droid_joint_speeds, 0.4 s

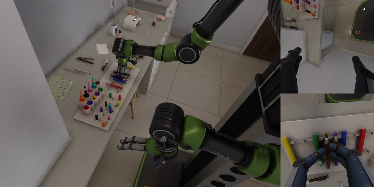R joints 3 10 68 -37 -78 -85, 518 -302 38, 2 7 -100, 1 100 7, 6, tips 0 -12 144, 12 12 146, -12 11 146. L joints 1 -42 140 0 -110 0, 246 221 206, 47 0 -88, -88 0 -47, 126, tips 0 75 145, 12 -74 147, -12 -74 147. Torso joints 740. Base. Camera 231 463 785, 13 -65 -75, -95 -31 11

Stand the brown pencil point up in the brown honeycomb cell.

[0.09, -0.01, 0.45, 0.34, -0.51, -0.14, 1.00, 0.000, 0.003, 0.000, 0.000, -0.002, -0.001, 0.000, 0.000, 0.000, 0.00, 0.00, 0.00, 0.00, 0.00, 0.00, 0.00, 0.000, 0.000, 0.000, 0.000, 0.000, 0.000, 0.000, 0.000, 0.000, 0.000, 0.000, 0.000, 0.000]
